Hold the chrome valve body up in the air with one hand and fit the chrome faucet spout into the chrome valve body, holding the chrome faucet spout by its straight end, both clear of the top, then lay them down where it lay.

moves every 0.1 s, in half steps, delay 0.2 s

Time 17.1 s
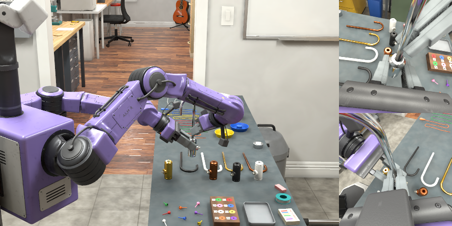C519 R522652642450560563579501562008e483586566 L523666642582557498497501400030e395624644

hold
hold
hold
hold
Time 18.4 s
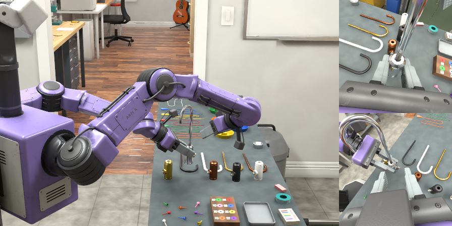C519 R534647626450559563579501561040e490585558 L519674640578558522526500404030e396620642

L484554496501448499500
L486556497500454500500
L489556497500462500500
L492550500500476500500
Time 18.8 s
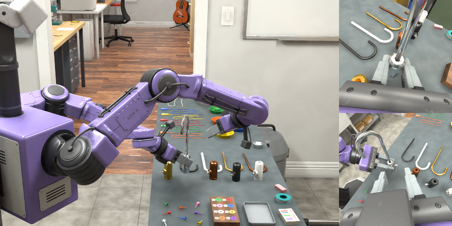C519 R537645622450559563579501562040e491585556 L517683639570557543552500415030e402623635

L496544499500486500500
L497532500
L497522497
L499512499
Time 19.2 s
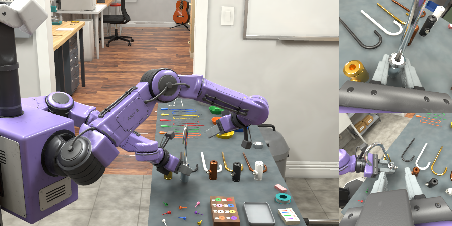C519 R537645622450559563579501562040e491585556 L516690639564558550562500421029e405628631

hold
hold
hold
L500500500500500500500
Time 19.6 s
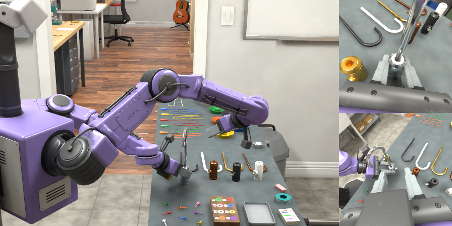C519 R537645622450559563579501562040e491585556 L516692639565557551562500421030e405629630

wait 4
L500500500500500500521
hold
hold
hold
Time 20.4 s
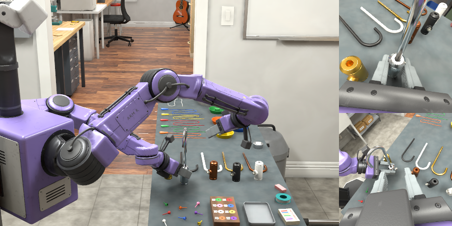C519 R537645622450559563579501562040e491585556 L516692639565557551562500421051e405629630

L493494496
L479484484499500501500
L459466470
L438444454
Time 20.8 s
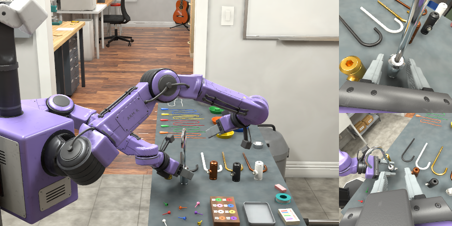C519 R537645622450559563579501562040e491585556 L516691639565557551562500421051e405628631

L428432447
L431432447
L447446460
L468468476
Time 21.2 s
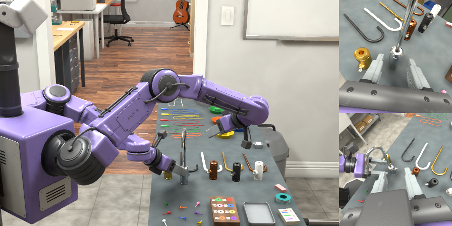C519 R537645622450559563579501562040e491585556 L506683631565557550561500421051e400616637

hold
hold
hold
hold
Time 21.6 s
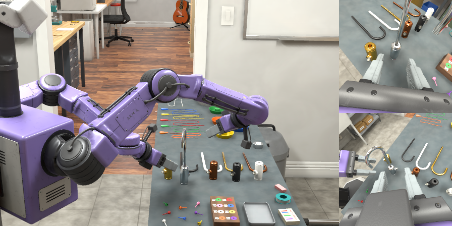C519 R537645622450559563579501562040e491585556 L501678627564558550561500421051e399612638

hold
hold
hold
hold
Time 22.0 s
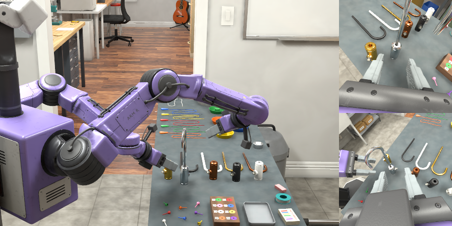C519 R537645622450559563579501562040e491585556 L501678627564558550562500421051e399612638

L500500500
hold
hold
hold
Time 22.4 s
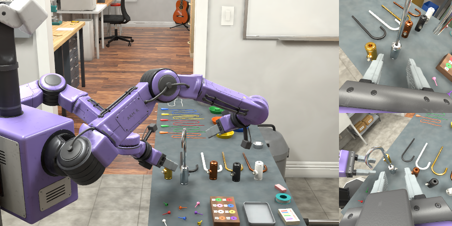C519 R537645622450559563579501562040e491585556 L501678627564558550562500421051e399612638

done
